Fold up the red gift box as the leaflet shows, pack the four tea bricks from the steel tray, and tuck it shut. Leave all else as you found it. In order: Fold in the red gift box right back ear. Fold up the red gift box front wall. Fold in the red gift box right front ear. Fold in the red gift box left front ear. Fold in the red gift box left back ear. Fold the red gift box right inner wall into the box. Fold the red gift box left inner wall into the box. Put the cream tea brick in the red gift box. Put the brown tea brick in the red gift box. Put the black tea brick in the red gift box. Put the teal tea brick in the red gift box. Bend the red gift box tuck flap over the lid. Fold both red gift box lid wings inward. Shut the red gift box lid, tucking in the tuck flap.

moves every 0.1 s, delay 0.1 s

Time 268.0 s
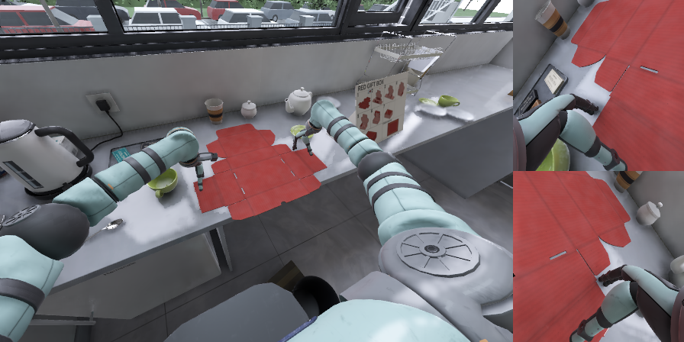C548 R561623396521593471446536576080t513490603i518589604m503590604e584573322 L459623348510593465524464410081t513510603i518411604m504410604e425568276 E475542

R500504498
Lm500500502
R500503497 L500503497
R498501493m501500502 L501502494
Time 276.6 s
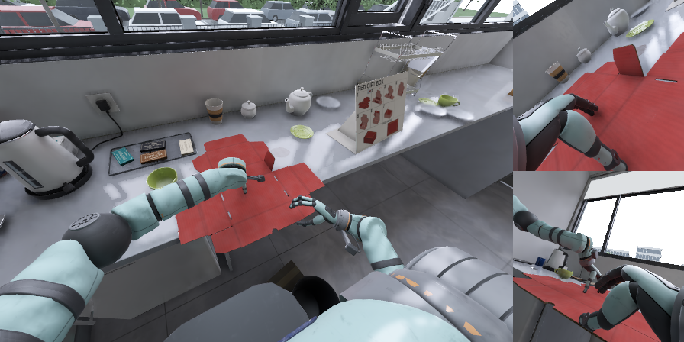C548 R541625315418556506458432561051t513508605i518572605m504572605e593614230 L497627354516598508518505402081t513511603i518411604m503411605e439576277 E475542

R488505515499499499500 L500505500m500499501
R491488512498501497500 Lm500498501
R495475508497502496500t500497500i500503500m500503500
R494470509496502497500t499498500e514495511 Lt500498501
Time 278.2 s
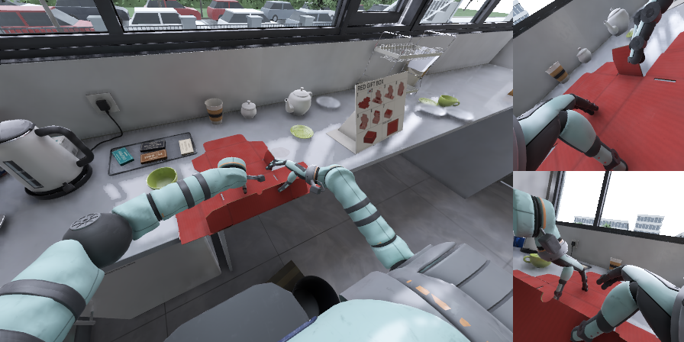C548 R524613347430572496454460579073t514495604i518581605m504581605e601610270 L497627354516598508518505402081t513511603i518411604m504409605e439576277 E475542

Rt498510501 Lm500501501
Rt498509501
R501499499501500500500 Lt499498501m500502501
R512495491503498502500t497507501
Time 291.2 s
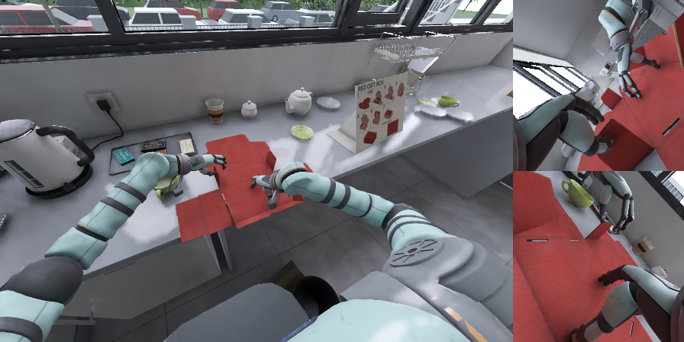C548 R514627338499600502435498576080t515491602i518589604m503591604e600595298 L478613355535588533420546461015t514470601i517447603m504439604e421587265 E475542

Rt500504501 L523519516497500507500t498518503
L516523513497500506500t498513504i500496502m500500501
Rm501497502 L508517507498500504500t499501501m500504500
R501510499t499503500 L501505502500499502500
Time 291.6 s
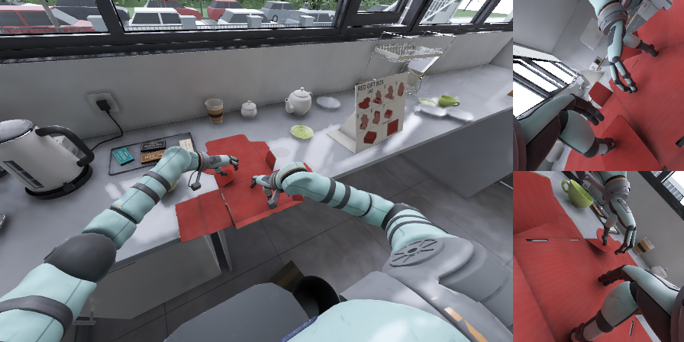C548 R514627338499600501435498576080t515492603i518589604m503591604e600595298 L485622360528592529417538460030t513482604i517441605m504438605e432584271 E475542

Rm501496502 L493494497500499503500t500494500i500505500m500505500
L486487494498500504500t500495500i500504500m500504500
L484486493497500505500i500504500m500504500
R501510499500500501500t498503501m501495502 L484489493497500505500t500497500m500504500
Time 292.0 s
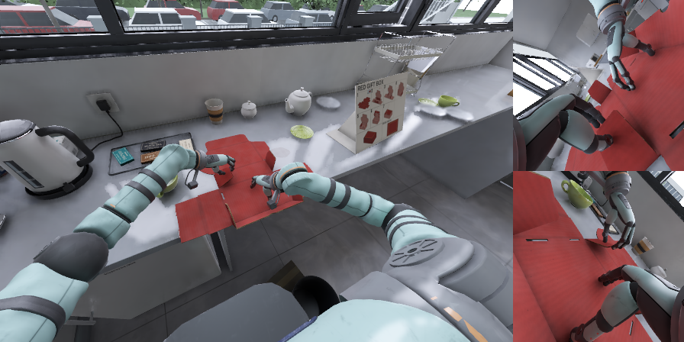C548 R514627338499600502435498576080t515492602i518589604m503591605e600595298 L480618358522594527415532459020t513476604i518443606m504443605e426582271 E475542

L484493494497500505500t500497500i500502499m499500500
Rm501494502 L483497493497500506500t500496500i500503499
L483502494497500505500t500496500
L484504495498501504500t500496500i500503499m500501499
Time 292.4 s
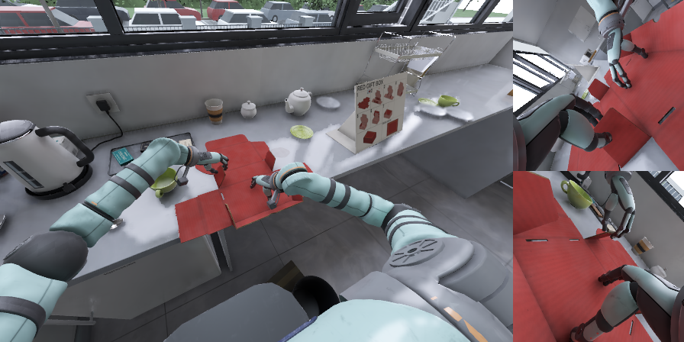C548 R514627339498600502435497576080t515492603i518589604m503591605e600595298 L473616355515596523413524458017t513472604i518444605m503442605e420580270 E475542

Rm501494502 L488502497499502503500t500496500m501499500
Rt498504501m501494502 L491503498499503502500i500499500
L494502499t500497500
Rt497504500 Lt500496500i500499500
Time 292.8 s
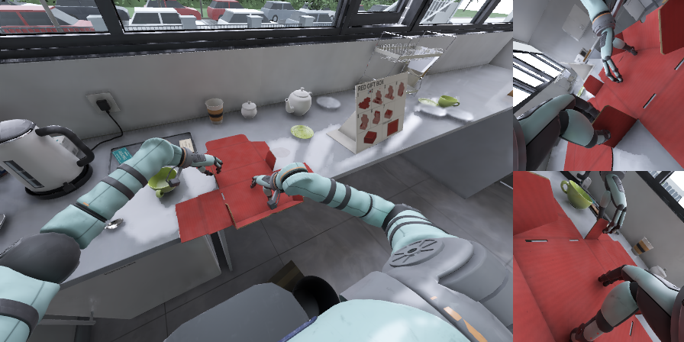C548 R514627338498600502435497576080t514492603i518589604m503591605e600595298 L469617354513597522411521460013t513468604i518444605m504441605e418579269 E475542

Rm501493501 L500499500
Lt500496500
Lt500499499i500501500m500501500
Lt501491496i500507499m500504499
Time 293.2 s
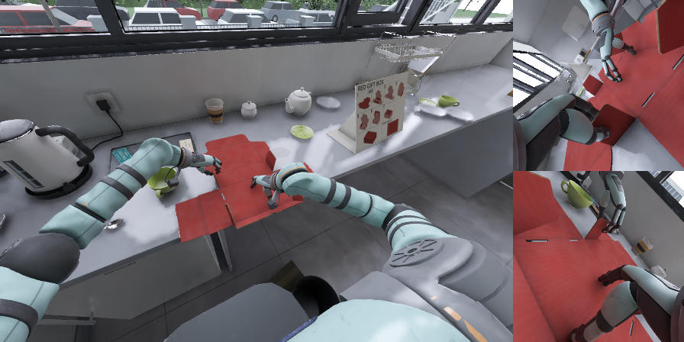C548 R514627338498600502435498576080t514492602i518589604m503591605e600595298 L469617354513597522411521460010t513465604i518443605m504441605e418579269 E475542

Rm502492502 Lt502481491i500514496m500508498
Lt503475486i499518493m500510496
L501499500t503480488i499514494
Rt496504501m502491502 L502499500t503482490i499515494m500506498
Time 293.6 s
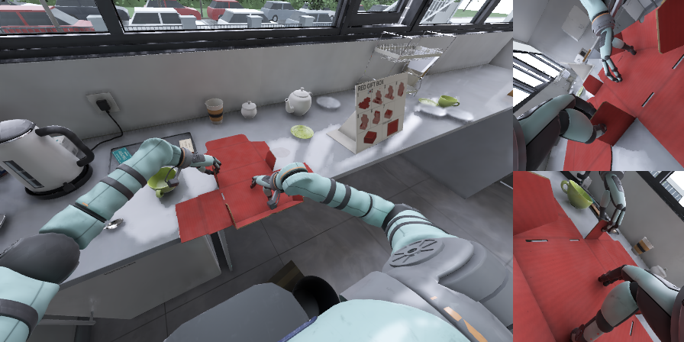C548 R514627338498600502435497576080t514492602i518589604m503591605e600595298 L469618354513597522411521460000t513458601i517448604m504447604e418579269 E475542

hold
Lt503482490
Rm502491502
hold
Rt496504500m502491502
hold
Rm502490502 L501498499
L505493491503498502500e486498493
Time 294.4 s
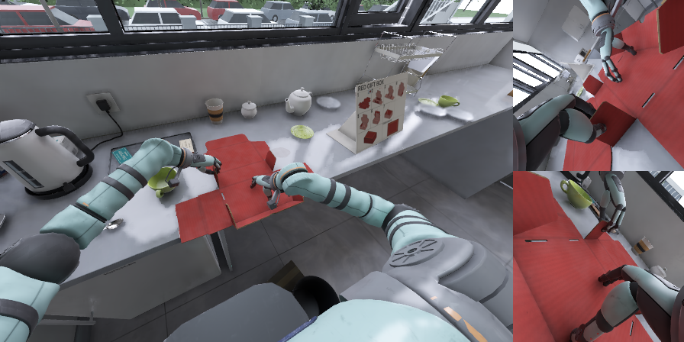C548 R514627338498600502435497576080t514491602i518589604m503591605e600595298 L469617354513597522411521460000t513457601i517448604m504447604e418579269 E475542

Rt495504501 L511488481507495504500
L514489475510495504500
Rt495505501 L515492473511496504500
R502510500m500492503 L517497473510496505500
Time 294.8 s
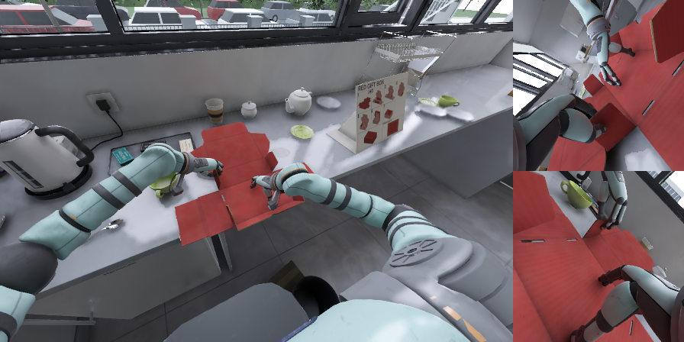C548 R514627338498600503435496576080t513488602i518589604m506588605e601596297 L473614346505594534412521457000t512458602i517449604m504447604e408581262 E475542

Rm499493503 L518503473510495505500
L518510476509492505500t505481489i500516493m500507497
Rm498494502 L518515480506489503500e516537483
Rm498494502 L516516489502486501500
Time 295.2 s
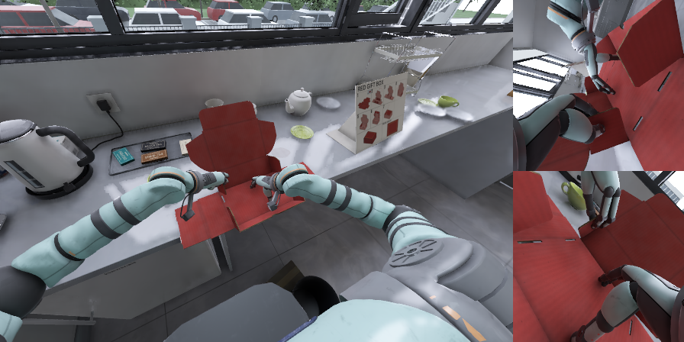C548 R514627338497600503435496576080t512489602i518589604m506588606e601596298 L479616336494588547416521450000t510457601i518448604m503447604e410592255 E475542

Rm498494502 L513514497498483498500t507482490
Rm498495502 L512511505494479495500
Rt498506501m498495502 L511508510492477493500
L509507512491477491500e532511505
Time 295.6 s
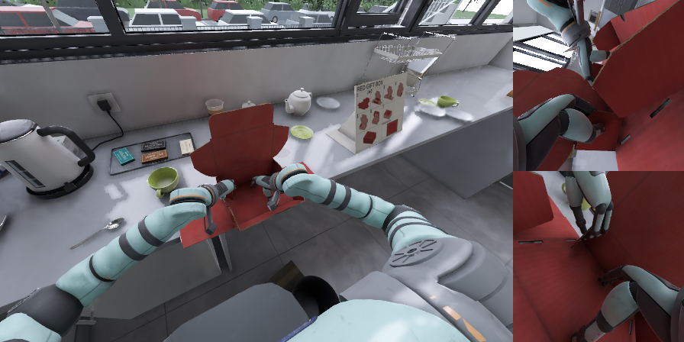C548 R514627339497600503435496575080t512489602i518589604m505588606e600596298 L484620335486590541434523428000t512456601i519447605m503447604e423602255 E475542

Rm497495501 L507506512492478490500t505484491i498519492e522502509
Rt499506501m497496501 L504505508495486494500e511498507
L502504504497496498500
Rm497496501
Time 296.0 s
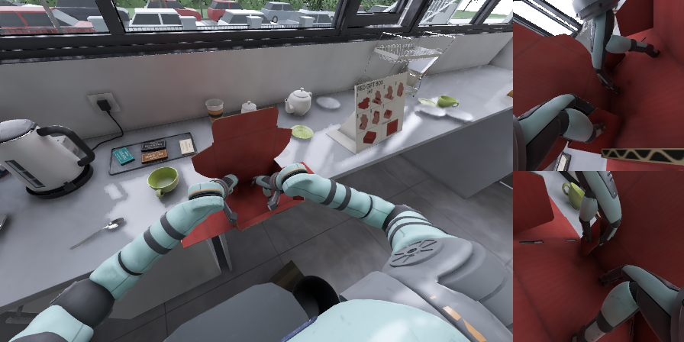C548 R514627338497600503434496575080t512490602i518589604m504588606e600596298 L486621338487594530457522412000t513456601i517447605m503448603e429602257 E475542

L501504502
Rt500505501m497497501 L501504502499500500500
Rm496497501
hold
hold
Rt501505501
Rm496498502
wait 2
Rt502505501m496498501
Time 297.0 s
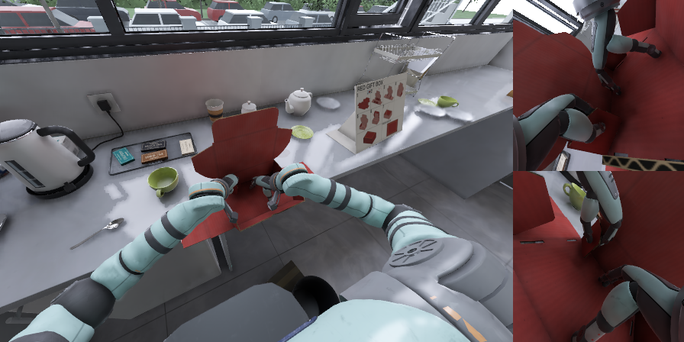C548 R514627338497600503434496575080t512490602i518589604m504589606e601596298 L486621338487594530457522412000t513456601i516447605m503448603e429602257 E475542

Rm496499501
Lt504485492i500520491m500505498
Rt502505501
Rt502505501
hold
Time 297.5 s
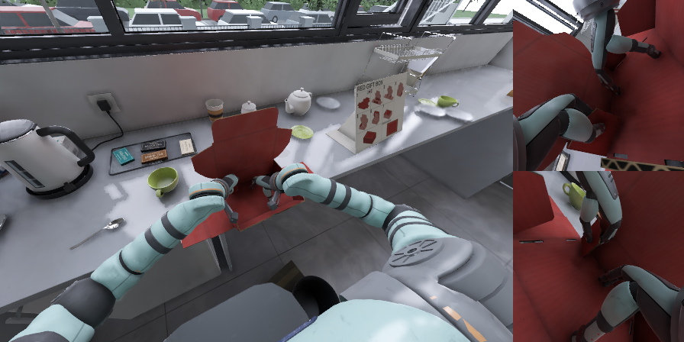C548 R514627338498600503434496575080t513490602i518589604m502590605e600595298 L486621338487595530457522412000t512456601i513447604m503448603e428602257 E475542

Rm498498501
hold
Rm499498501
Rm500498501
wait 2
Rm500498501
hold
R503500503m500498501 L500503501499499500500
R506481507499499500500m501498501 L500503499499498500500
R512462511498498502500t500502501 L499503498499498500500t504486493i504521491
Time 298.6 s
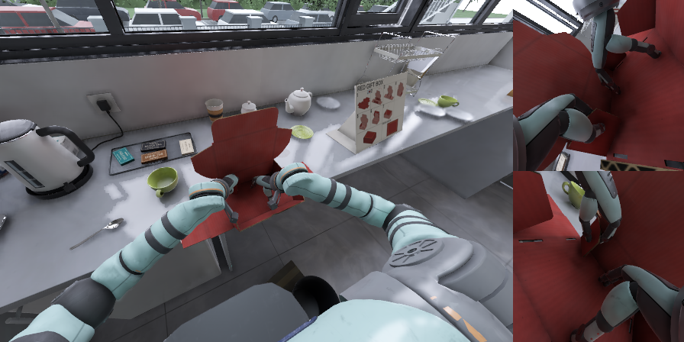C548 R515626339498600502434498575080t514493603i518589604m502589606e602593299 L486621337487595530458522412000t512456601i513447604m503448603e429603256 E475542

R519455511496498503500t499498501m501501500 L499503496
R527457512492499505500t499500501i500497501m500497499
R535462514488500507500t499500501m500497499e526463494 L499503497499499500500
R541470514485501509500e525470486
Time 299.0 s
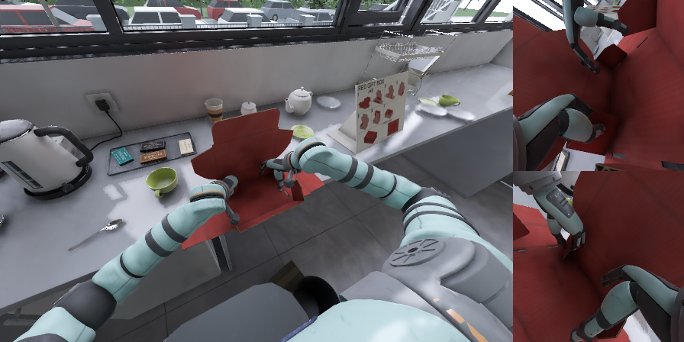C548 R525608344492599492433500574080t513493604i518588605m503587606e612576300 L486621336487595529459522411000t512457601i513448604m503448603e429603255 E475542

R545480511483504510500e523477481
R547490507482507510500e521485477
R549500502481510511500e518495474
R548507497482513511500e515503471
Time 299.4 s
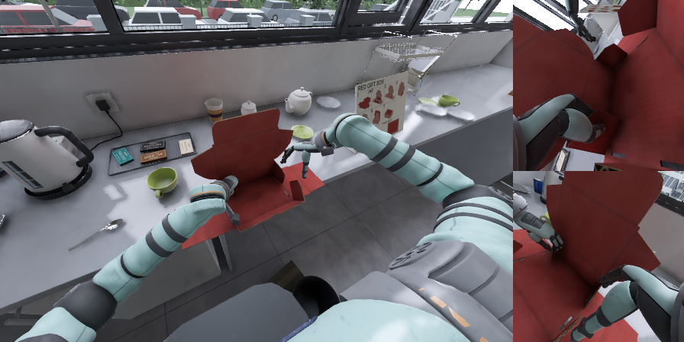C548 R545600348475592469438509578079t513493604i518586605m503585605e622569289 L486621336487595529460522411000t511457601i513448604m503448603e429603255 E475542

R545513491483514511500
R542518486485516511500
R538523482486518510500
R533525481486518511500
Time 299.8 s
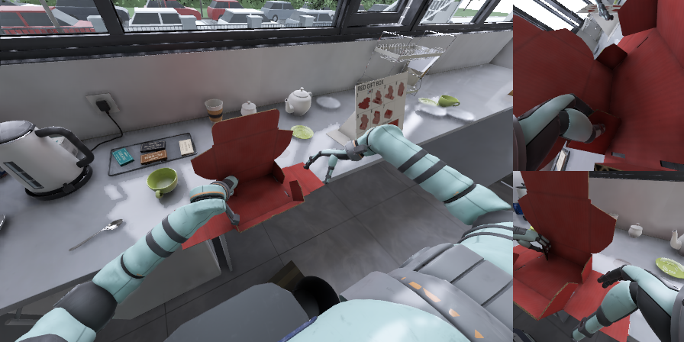C548 R563606344451576457454519587079t513493604i518586605m503585605e627573274 L486621336487595529460522411000t511457601i513448604m503448603e429603255 E475542

R527525482487518512500
R521524485488517513500
R514523489488515515500
R509522492488514516500
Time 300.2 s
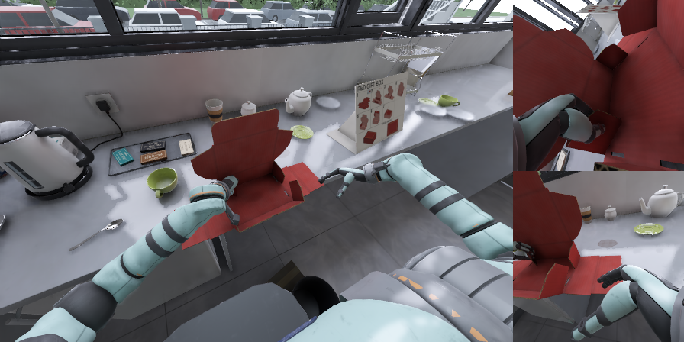C548 R574617337426555461474530592079t513493604i518586605m503585605e627582260 L486621336487595529460522411000t511457601i513448604m503448603e429603255 E475542

R506521494488513517500
R503522495489512516500
R501525497491510514500
R496523505494507509500
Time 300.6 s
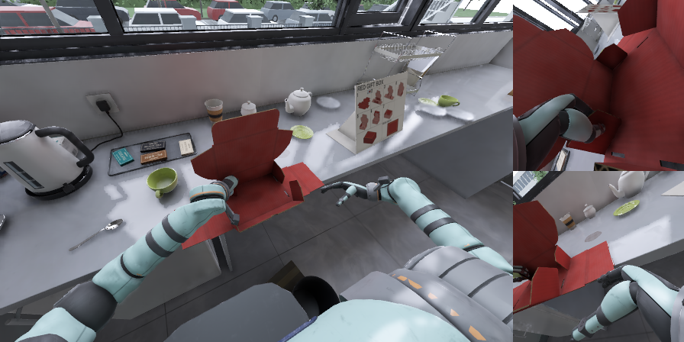C548 R576626336409528470482540590079t513493604i518586605m503585605e622591256 L486621336487595529460522411000t511457601i513448604m503448603e429603255 E475542

R490516516
R490509518
R495503509
Lt503485492i503521490m501504499
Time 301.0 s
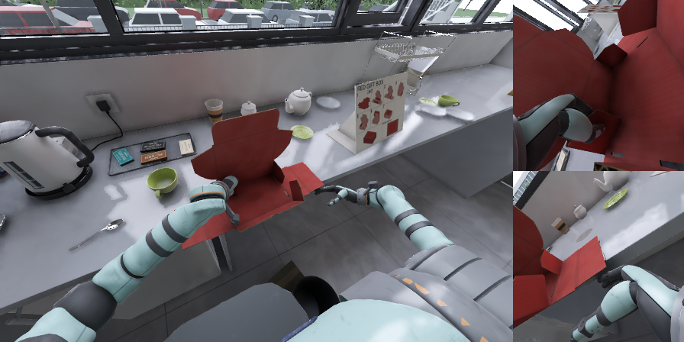C548 R573633341406521473484542589079t513493604i518586605m503585605e618596261 L486621336487595529460522411000t511457601i513448604m503448603e429603255 E475542

hold
L499503499
Li498518492m500505498
Li497516493
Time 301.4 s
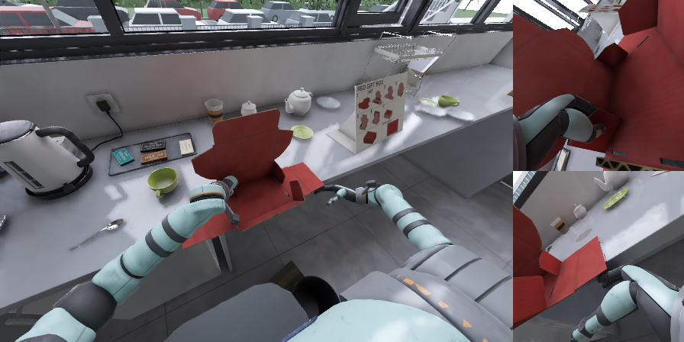C548 R573633342406522473484542589079t513493604i518586605m503585605e618596262 L486621336486595529460522411000t513458602i520448604m503448604e429603255 E475542

hold
R500499500 Li500519491
hold
Li498517492
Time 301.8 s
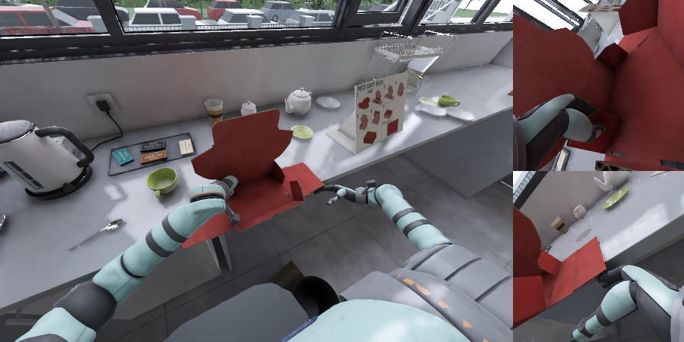C548 R573633342406522473484542589079t513493604i518586605m503585605e618596262 L486621336486595529460522411000t513458602i522449604m503448604e429603255 E475542

Li493512495m500504499
hold
Lt503483491i495514493
R499498499 Lt504484492i497517492
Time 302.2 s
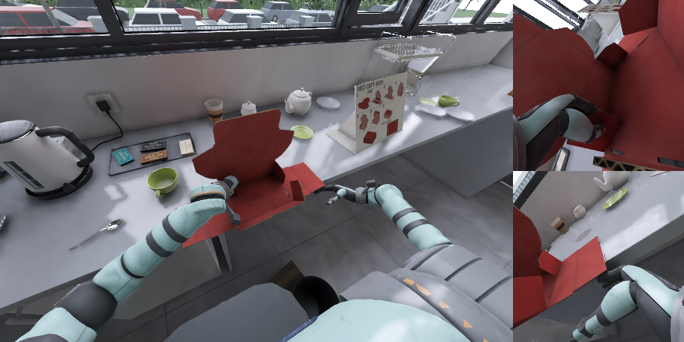C548 R573633342406522473484542589079t513493604i518586605m503585605e618596262 L486621336487595529460522411000t511458601i519448604m502448604e429603255 E475542

hold
R499496499 Li499519492m501505498
R500483497
R500468495502500500500
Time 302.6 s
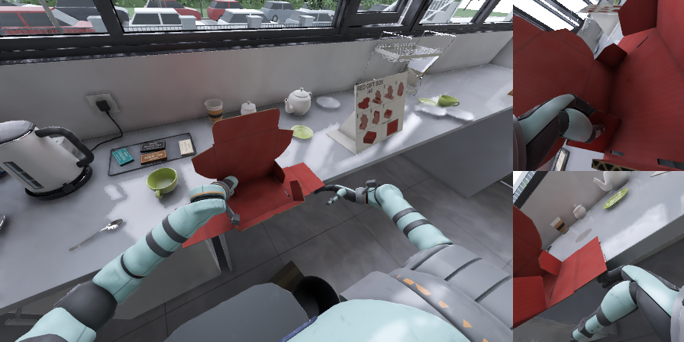C548 R573632341406522473484542589079t513493604i518586605m503585605e619594261 L486621336487595529460522411000t511457601i518448604m503448604e429603255 E475542

R496463494509499499500
R492465492517499498500
R489470491523498497500 L499503500t505484492i497517492
R487474490525498497500t500497499i500502499m500503500
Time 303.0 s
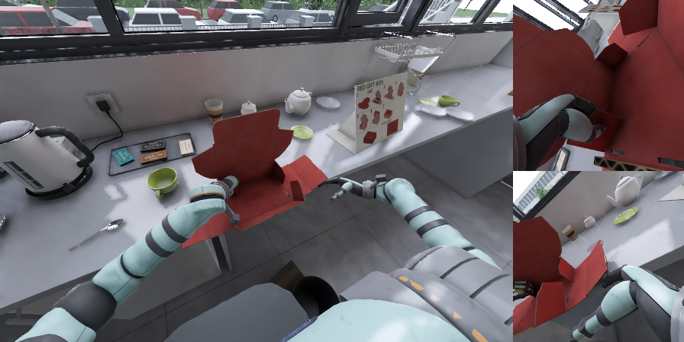C548 R571617339407529477484526595079t513493604i518586605m503585605e621592253 L486621336487595529460522411000t512458602i520448604m503448604e429603255 E475542

R485480491526498497500t500496499i500504499m500504500 L499502500
R484487491527498497500 L500502500
R484490491527498497500i501503499 L500501501
R483491491526497496500e473527487 L500501500500501501500
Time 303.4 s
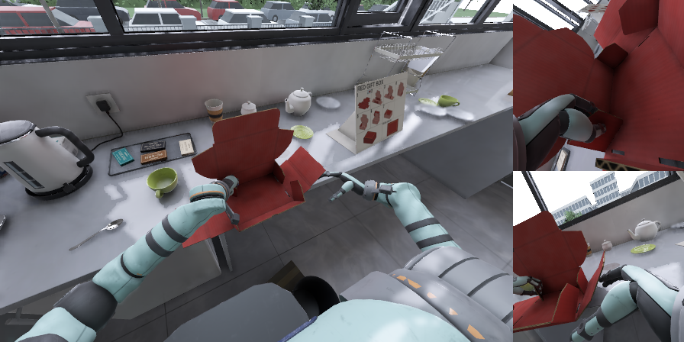C548 R565610335410542489482487597080t513490603i517589604m503589605e614601244 L486621336487595529460522411000t512458602i521448604m503448604e429603255 E475542

R481493491526497496500 L500500500
R479496491526498497500 L501500500499501500500
R478497492526498497500 L501500500t506484491i496518492m500505497
R477498491526498496500i501500500 L501500500
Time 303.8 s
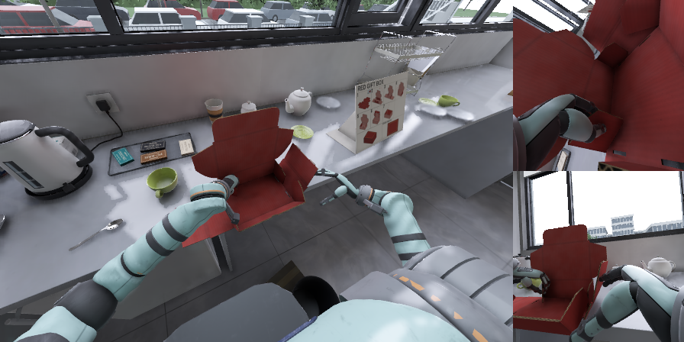C548 R557608332413549505477451584080t513490603i517590604m503589605e600613240 L486621336486595529459521411000t512458602i521448604m503448604e429603255 E475542

R475500490521500498500
R474501489516502501500
R481500492509501501500i501500500e482507490 L500499499
R493499496503500500500
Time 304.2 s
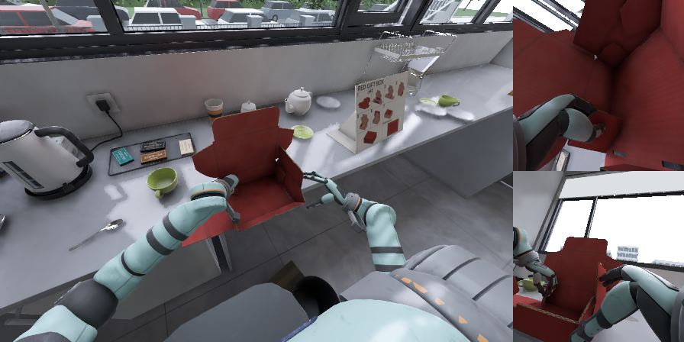C548 R546609329414547520477429567080t513489603i518590604m503589605e587618234 L487620336487595529459521411000t512457602i518448604m503448604e430603256 E475542

Ri501499500
hold
Ri501499500 L500500499
hold
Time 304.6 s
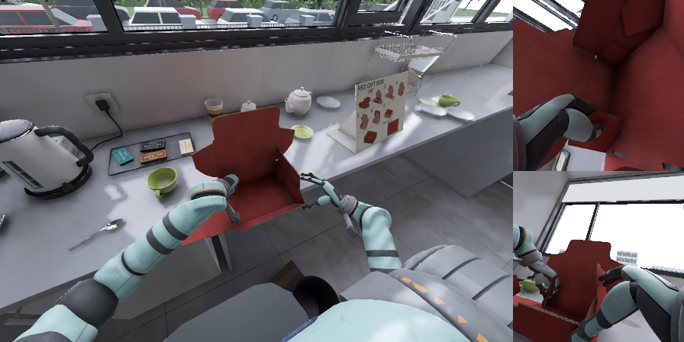C548 R546609328414547521477429566080t513489603i518590603m503589605e587618234 L487620336487595529459521411000t512458602i518448604m503448604e430603256 E475542

R499499498i501498500
R498499498i500496501
R498499498i500494502
Ri500492503 Lt507485492i499519491m501506497
Ri500490503
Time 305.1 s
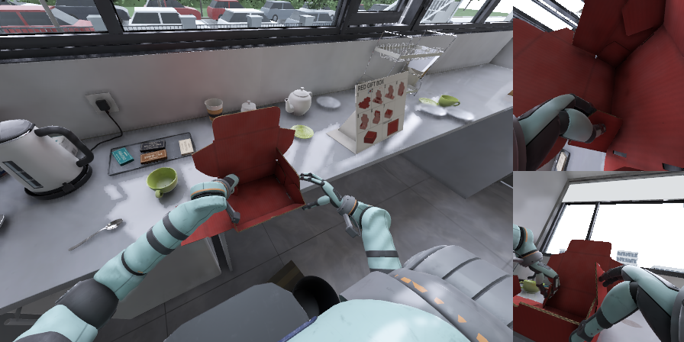C548 R545609328414547521477429566080t513489603i518588604m503589605e587618234 L487620336487595529459521411000t512458602i520448604m503448604e430603256 E475542

hold
hold
Ri499494501
R499499500501500500500t500503501m500496500
